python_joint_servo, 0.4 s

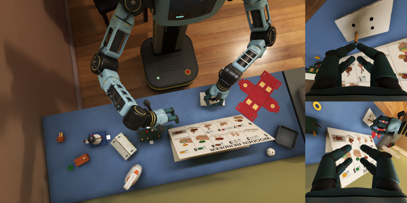R joints 52 40 -30 88 89 -93 -77, 543 -170 974, 10 63 -77, -38 74 56, 19, tips 19 -17 132, 19 17 131, -19 17 131, -19 -17 131. L joints 37 28 -50 111 -141 90 117, 478 63 820, 31 -20 -93, 51 86 -2, 0, tips 18 8 131, 19 -8 131, -19 -10 131, -19 10 131. Torso joints 641. Base. Camera 607 -270 1869, -18 4 -98, 20 98 0
right.servo_j([0.911, 0.701, -0.524, 1.544, 1.557, -1.622, -1.345])
right.gripper.move(0.019)
right.move_thumb(0.019, -0.017, 0.132)
right.move_index(0.019, 0.017, 0.131)
right.move_middle(-0.019, 0.017, 0.131)
right.move_ring(-0.019, -0.017, 0.131)
left.servo_j([0.648, 0.488, -0.873, 1.936, -2.453, 1.579, 2.033])
left.gripper.move(0.000)
left.move_thumb(0.018, 0.008, 0.131)
left.move_index(0.019, -0.008, 0.131)
left.move_middle(-0.019, -0.010, 0.131)
left.move_ring(-0.019, 0.010, 0.131)
torso.move(0.641)
base.move(0.000, 0.000, 0.000)

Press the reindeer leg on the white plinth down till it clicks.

right.servo_j([0.911, 0.700, -0.524, 1.543, 1.557, -1.622, -1.346])
left.servo_j([0.632, 0.492, -0.883, 1.924, -2.466, 1.552, 2.028])
left.move_thumb(0.018, 0.003, 0.131)
left.move_index(0.019, -0.002, 0.130)
left.move_middle(-0.019, -0.003, 0.130)
left.move_ring(-0.019, 0.004, 0.130)
